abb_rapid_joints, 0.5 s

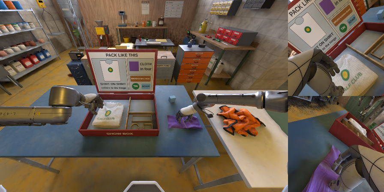R joints 67 69 -94 101 126 -38 -72, 551 -294 17, 0 0 -100, 0 100 0, 25, tips 15 29 135, 25 71 135, 7 69 135, -11 70 131. L joints 65 88 -86 142 35 -56 80, 519 281 194, 0 0 -100, -98 18 0, 35, tips 14 -25 134, 24 -76 135, 6 -77 136, -12 -77 131. Torso joints 706. Base. Head 0 42. Camera 137 1 652, 74 0 -67, 0 -100 0
T_ROB_R: MoveAbsJ [67.5,69.4,-93.6,100.7,125.8,-37.8,-72.0], vmax, fine, tool0;
T_ROB_R: g_MoveTo 25.0;
T_ROB_R: Set_thumb [14.9,28.8,134.8];
T_ROB_R: Set_index [25.1,71.3,135.3];
T_ROB_R: Set_middle [6.8,68.7,135.4];
T_ROB_R: Set_ring [-11.5,69.7,131.1];
T_ROB_L: MoveAbsJ [65.1,88.0,-85.9,142.5,35.2,-55.7,80.2], vmax, fine, tool0;
T_ROB_L: g_MoveTo 35.4;
T_ROB_L: Set_thumb [14.3,-24.8,134.3];
T_ROB_L: Set_index [24.5,-76.1,135.0];
T_ROB_L: Set_middle [6.4,-76.8,135.6];
T_ROB_L: Set_ring [-11.6,-77.4,131.3];
Set_torso [706.1];
Set_base [0.0,0.0,0.0];
Set_head [-0.1,42.0];

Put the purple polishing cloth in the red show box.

T_ROB_R: MoveAbsJ [67.1,69.1,-93.8,100.4,125.7,-37.6,-72.2], vmax, fine, tool0;
T_ROB_R: g_MoveTo 6.6;
T_ROB_R: Set_thumb [16.1,38.3,134.0];
T_ROB_R: Set_index [25.0,62.4,135.3];
T_ROB_R: Set_middle [6.9,58.3,135.5];
T_ROB_R: Set_ring [-11.5,60.9,131.1];
T_ROB_L: MoveAbsJ [65.2,88.0,-85.9,142.4,35.3,-55.8,80.1], vmax, fine, tool0;
T_ROB_L: Set_thumb [14.1,-24.4,133.8];
T_ROB_L: Set_index [24.5,-76.6,134.9];
T_ROB_L: Set_middle [6.4,-76.8,135.9];
Set_base [0.0,0.1,0.0];
